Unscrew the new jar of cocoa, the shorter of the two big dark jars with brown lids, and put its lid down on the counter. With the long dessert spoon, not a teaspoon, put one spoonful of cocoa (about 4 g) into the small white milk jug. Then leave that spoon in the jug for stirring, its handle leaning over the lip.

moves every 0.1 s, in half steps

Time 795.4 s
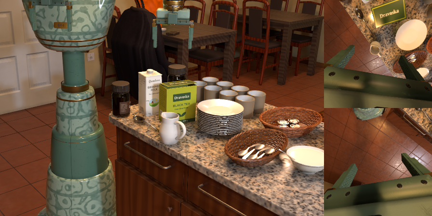C521 R407568600500600500600500492110e339507624 L510582605501600500600499492110e535525673

hold
R499504501 L499502501
R499514501e503496500 L499512501e501504499
R500526500e503500500 L500526500e503514497
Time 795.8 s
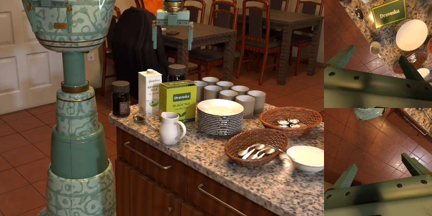C521 R407571600500600500600500492110e339507624 L510584605501600500600499492110e535525673

R500538500e504514499 L500540500e503526497
R500548500e503526500 L500550500e501534499
R500550500e504528499 L500548500e501536499
R499546501e503530500 L501546501e501538499
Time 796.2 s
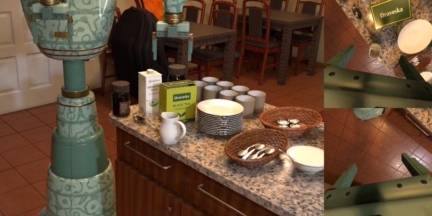C521 R407581600500600500600500492110e340511624 L510594605501600500600499492110e536532672

R499546501e501534499 L500546503e501540499
R499548501e501536499 L499546501e501540499
R500546500e501538499 L500544500e501540499
R500544500e501536499 L500546500e501540499
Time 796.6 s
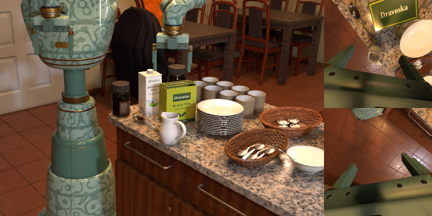C521 R407591599500600500600500492110e340519623 L510604605501600500600499492110e536541672

R499546501e502538496 L499548501e501542499
R499546501e500538497 L499544501e501540499
R499544501e502536496 L500544500e501540499
R500540500e503532497 L500542500e501538499
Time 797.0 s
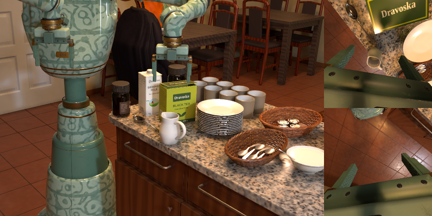C521 R407601600500600500600500492110e341526623 L510614605501600500600499492110e536549672

R500534500e503528497 L499536501e501534499
R500522503e501518499 L499522501e503524500
Re500504500
hold
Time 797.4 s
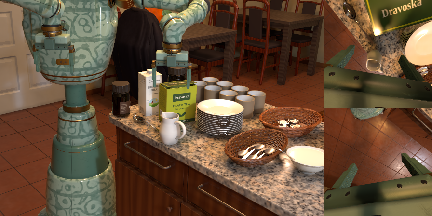C521 R407604600500600500600500492110e341530622 L510618605501600500600499492110e537554672

hold
hold
hold
R500510506503504495494 L494496500500514500486
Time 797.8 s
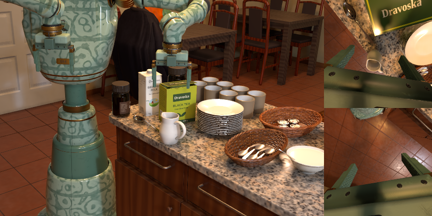C521 R407604600501600500600499492110e341530622 L510618605501600500600499492110e537554672

R496520514506510489500 L486490499500534500500
R493536525512518481500 L476482497500558500500
R492548534516524473500 L469478495500576500500
R491556541520528469500 L463474495500588500500
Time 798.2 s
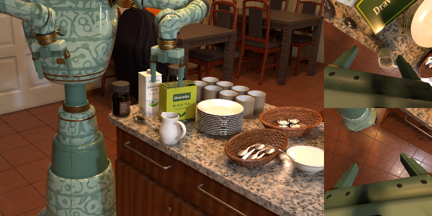C521 R406613605517598508596485477104e332538622 L505614604500600500586500448096e536556670

R491556541523528469500 L462474494500592500500
R493556541524528470500 L462472494500592500500
R501552540526528472500 L463474495500592500500
R519546539529526472500 L463474495500590500500
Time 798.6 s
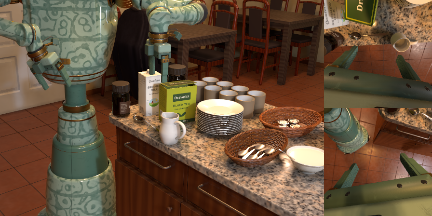C521 R405624614540590520585472454104e318555625 L497608603500600500534500406096e534560665

R536540537530526471500 L463474495500590500500e484526474
R550534535531524472500 L463474495500592500500e482526471
R556530533533524474500 L463474495500592500500e482522471
R562528533534522475500 L463474495500592500500e481516466
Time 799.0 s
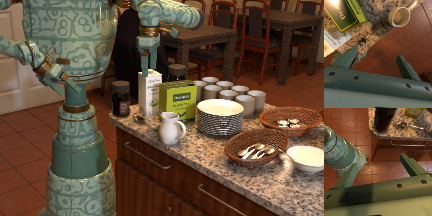C521 R416632621560574530569471434104e317572630 L489603601500600500467500405096e531564660

R562528533534520475500 L463474495500590500500e481514466
R562528533537518475500 L462474494500590500500e481508466
R561528532537518475500 L462474494500592500500e485494468
R559526533538516477500 L462474496500592500500e489482470
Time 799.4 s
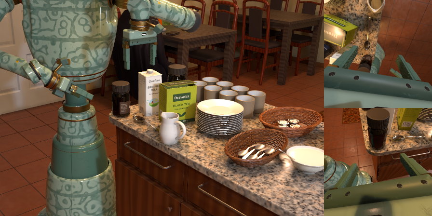C521 R429638628576553538554480419104e324588637 L481597600501600500415501447096e527566652

R558526532538516477500 L462474496499590501500e489482472
R558526532538514477500 L462476496499590501500e486484472
R554524530537510478500 L459482496501592501500e483484469
R541518522529506485500 L458486495501592501500e482484468
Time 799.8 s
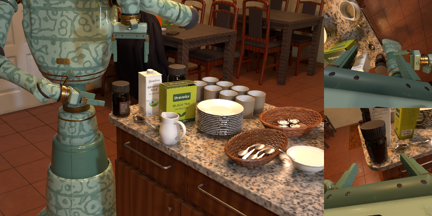C521 R440643634586529542545496411104e334601646 L473593599500600500401500511096e524562646

R529510514520504490500 L458488495499592501500e482486471
R514504506509504495500 L456490496499592501500e483482472
L455490497500590500500e478490469
L455488497500590500500e475494469
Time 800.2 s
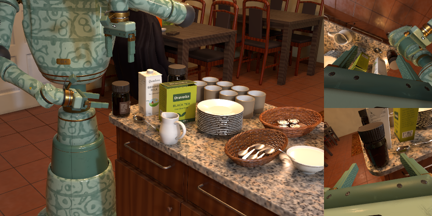C521 R443644635588523542543500410104e339604649 L464591598501600500429500571096e519559639

L458490498501586501500e479490473
L468492497500566503500
L479494497499544501500
L489496499500522500500
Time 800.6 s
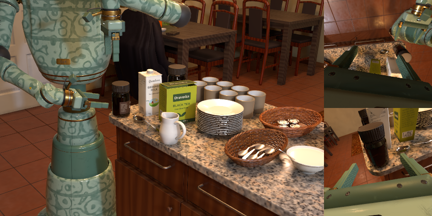C521 R443644635588524542543500410104e339604649 L458589597500600500466500594096e515558635

L496498501500508500500
hold
hold
hold
Re502494493
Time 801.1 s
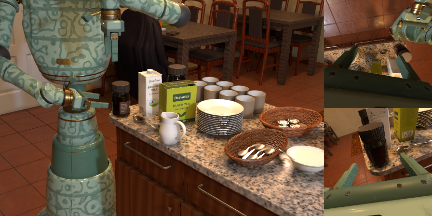C521 R443644635588524542543500410104e339604649 L457589597500600500467500594096e515558634

Re501488486
R501502501e499486484
R509504508
R522508513
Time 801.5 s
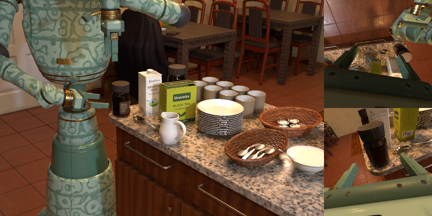C521 R444645636588524542543500410104e339602647 L457589597500600500467500594096e515558634

R541516522
R556522530
R565524536
R563524535
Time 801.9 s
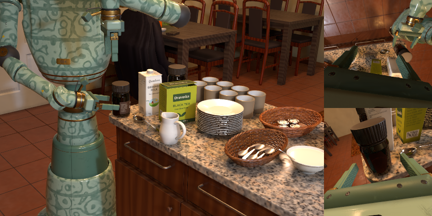C521 R454649641587523543544500410104e350604650 L457589597500600500467500594096e515558634

R556522530
R545516524
R532510517
R519506510
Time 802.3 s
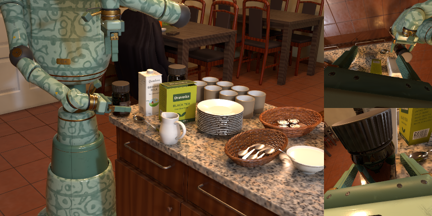C521 R464653647587523543544500410104e361605654 L458589597500600500467500594096e515558634

R508502503
hold
hold
R499500501500500500460
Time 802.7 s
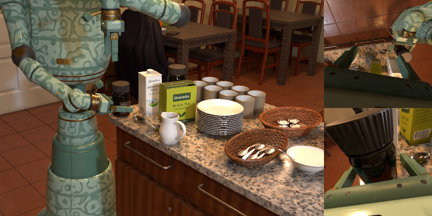C521 R466653647587523542544500410104e362604654 L457589597500600500467500594096e515558634

R500500500500500500460
R500500500500500500460
R500498500500500500460
R499496501500500500490
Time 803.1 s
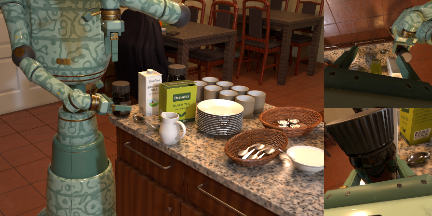C521 R466653647587523542544500410073e362604654 L457589597500600500467500594096e515558634

R499486501500500500490
R500472500500500500490e481492482
R500450497
R499436490500504500500
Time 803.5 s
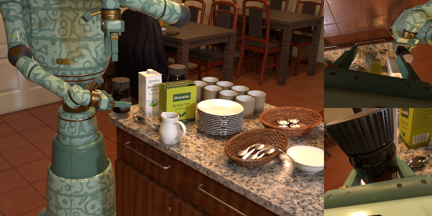C521 R466648647588524542543500410073e358603651 L457589597500600500467500594096e515558634

R498438464500512497500
R496450439500522497500
R496462415500528500500
R497468404500534500500
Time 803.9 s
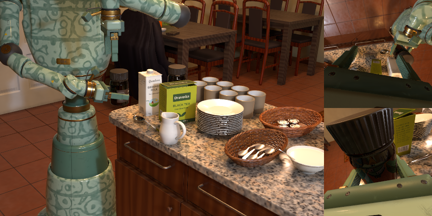C521 R465637635593524530530500405073e352600646 L457589597500600500467500594096e515558634

R496470396500536500500
R494472398500536500500
R493472399500536500500
R493474402499534499500
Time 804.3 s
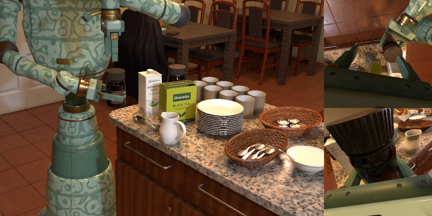C521 R464631613597524505505500400073e350598643 L457589597500600500467500594096e515558634

R494480425499528499500
R496486450500518500500
R497492476500510500500
hold
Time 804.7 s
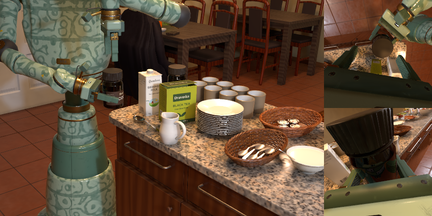C521 R463628601597523491491500400073e350596642 L457589597500600500467500594096e515558634

hold
hold
hold
L500506506
L500516508
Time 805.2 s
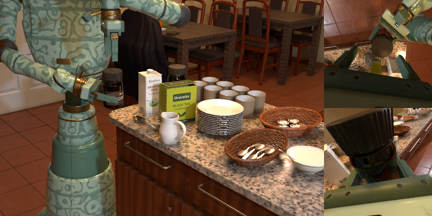C521 R463628601597523491490500400073e350596642 L457590598500600500467500594096e515558635

L501528513
L501538516
L499546514
L500548508
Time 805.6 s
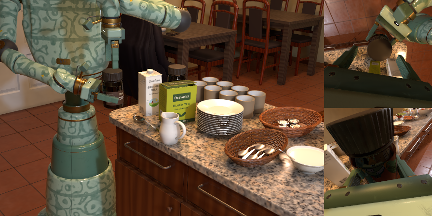C521 R463628601597523491490500400073e350596642 L457598600500600500467500594096e516564637

L501544504
L500538503
L499528501
L499518501500500500460
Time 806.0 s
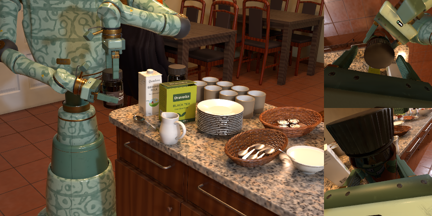C521 R463628601597523491490500400073e350596642 L458606601500600500467500594096e516570639

L499508501500500500460
L500502503500500500460
L501498499500500500490
L501498499497498500490
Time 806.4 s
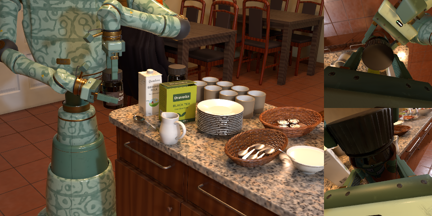C521 R463628601597524491490501400073e350596642 L457607601500600501467499594069e515570640

L501498499497484500490
L501498499499462499500
L502498496499430499500
L503500495499398499500
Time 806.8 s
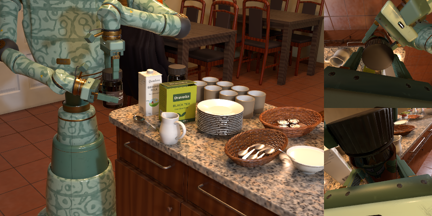C521 R463628602597523496496501400073e351596641 L457607601499600501449499586069e516569640

L504500496497382497500
L503500497497380497500
L500500500500386497500e506482497
L500498500500392497500
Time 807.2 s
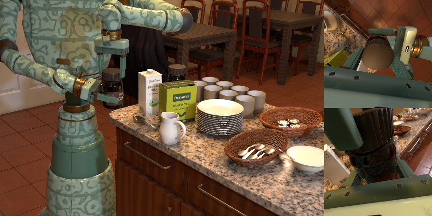C521 R463628601597523491490501400073e350597642 L458607601499600500402499521069e518564639

R501498501 L500498500500392497500
L500498500500392497500
L500498500500392500500
L500498500500394500500
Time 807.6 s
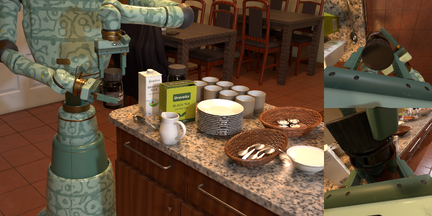C521 R463628601597523491490501400073e350597642 L458607601500600500416500446069e519559639

L500498500500394500500
L499498501501392499500
L497498500500392500500
L497498500500394500500
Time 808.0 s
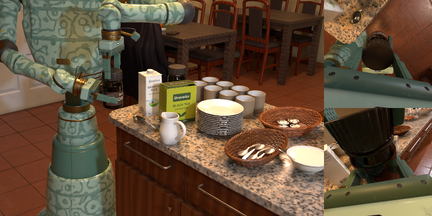C521 R463628601597523491490501400073e350597642 L458607601500600500479500402069e519555638

L499496499500394500500
L500498500500392500500
L499498499500392500500
L499498499500392500500
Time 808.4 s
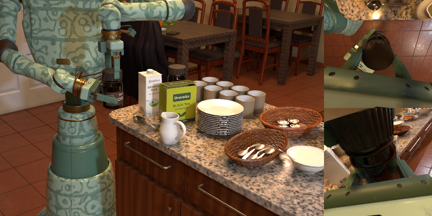C521 R463628601597523491490501400073e350596642 L458607601501600501553500415069e519552638

L499496499500392500500
L499496499499394501500
L499498499497394500500
L499498499499392499500e499494499
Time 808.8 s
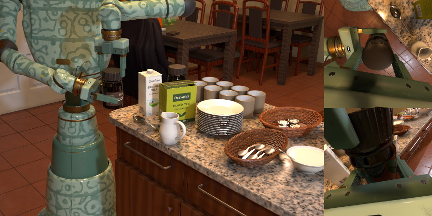C521 R463628601597524491490501400073e350596642 L458607601500600501597500477069e519548637

L499498499500392500500
L500498497497392500500
L500496497497394500500
L499496499499398499500
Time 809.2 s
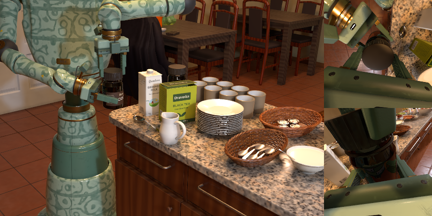C521 R463628601597524491490501400073e350596642 L458606601500600501585500553069e519546637

L499494499499416499500
L500492497497438500500
L501490499499466501500
L501490499
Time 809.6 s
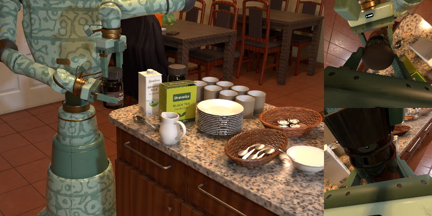C521 R463628601597523491490501400073e350596642 L458605601500600500552500586069e519544637

L500492500499498499500
hold
hold
hold
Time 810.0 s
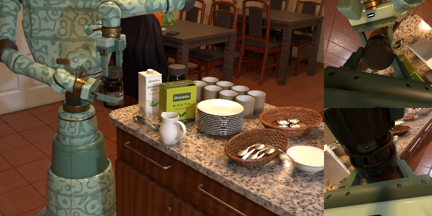C521 R463628601597523491490501400073e350596642 L458605601500600500551500586069e519543637

L500490500
L500482500
L500468500
L501460499500502500500
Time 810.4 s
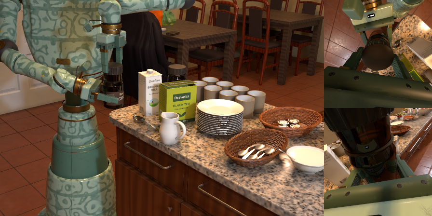C521 R463628601597523491490501400073e350596642 L458600601500600500551500586069e519542637

L511466498500506500500
L524480497500514500500
L551510492500528500500
L576538486500540500500
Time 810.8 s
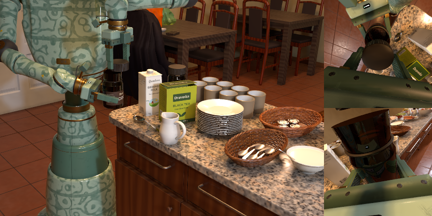C521 R463628601597523491490500400073e350596642 L465599599500600500563500578069e522541641

L593556484500546500500
L597560483500548500500
L603564480499550496500
L600562477499550496500
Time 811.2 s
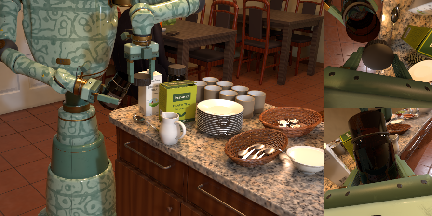C521 R463628601597524491490500400073e350596641 L486611595499600501586500551069e529547651

L604554469499550499500
L605542465499550499500
L606536462499550499500
L604536461497550500500
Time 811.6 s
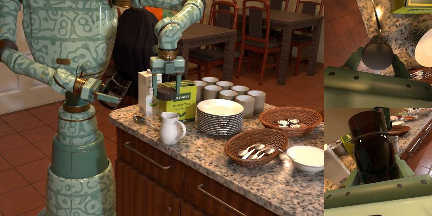C521 R463628601597523491490500400073e350596642 L508621588499600501599500517069e531551654

L606536459497550500500
L606536459497550497500
L600540462497550497500
L588548464497550497500
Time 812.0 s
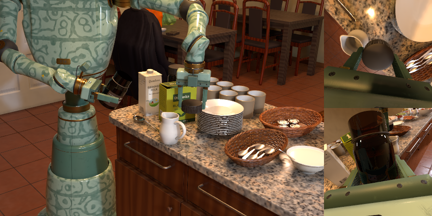C521 R463628601597523491490500400073e350596642 L530629580499600501598501480069e528555650

L565566474499550499500
L539586484499550499500
L515600492497548497500
L503600497496544498500
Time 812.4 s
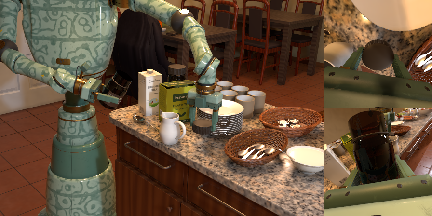C521 R463628601597523491490500400073e350596642 L538648577500600501585501447069e520565642

L499580499497530500500
L496554498499518499500
L496530498
L497516500
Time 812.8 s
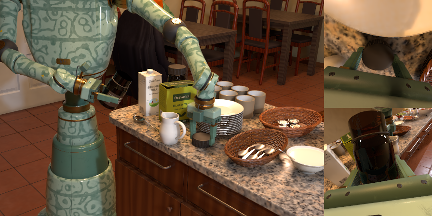C521 R463628601597523491490500400073e350596642 L538658577500600500578500438069e512573638

hold
L497502500500500500519
hold
hold
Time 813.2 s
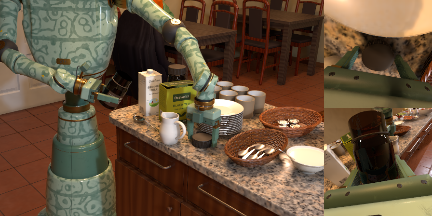C521 R463628601597523491490500400073e350596642 L538659577501600500578500438088e511574637

hold
L499498501
hold
hold
L500480500
